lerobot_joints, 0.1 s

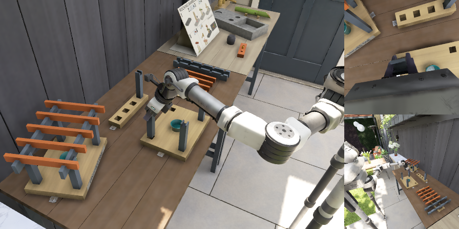R joints -79 95 86 92 96 68 -23, 806 311 139, 46 7 -88, 14 -99 0, 23. Torso joints 644. Camera 304 932 828, 41 -64 -65, -82 -57 4
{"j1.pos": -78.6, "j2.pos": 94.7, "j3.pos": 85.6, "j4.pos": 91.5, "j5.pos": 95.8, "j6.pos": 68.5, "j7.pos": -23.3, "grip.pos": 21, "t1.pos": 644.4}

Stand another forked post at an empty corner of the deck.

{"j1.pos": -78.6, "j2.pos": 94.4, "j3.pos": 85.9, "j4.pos": 91.5, "j5.pos": 96.1, "j6.pos": 68.2, "j7.pos": -23.2, "grip.pos": 12, "t1.pos": 644.5}
